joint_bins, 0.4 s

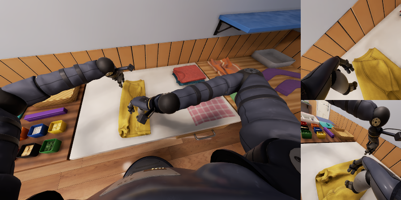R joints 78 40 -96 138 32 -59 81, 377 13 887, -1 30 -95, 82 55 16, 24, tips 15 27 125, 23 67 125, 6 67 125, -10 40 66, -21 39 60. L joints 84 30 -89 95 51 -71 67, 612 72 887, 0 0 -100, -100 9 0, 32, tips 15 -23 124, 24 -70 125, 6 -70 125, -10 -40 66, -21 -39 59. Torso joints 629. Base. Head -11 53. Camera 123 -14 1332, 59 -12 -80, -20 -98 0

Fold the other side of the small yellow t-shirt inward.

132 126 125 127 135 133 116 60 128 129 128 128 127 128 128 127 128 128 128 128 128 128 128 124 147 130 144 134 151 102 45 128 124 128 128 133 128 128 133 128 128 128 128 128 128 128 128 128 128 128 128 128
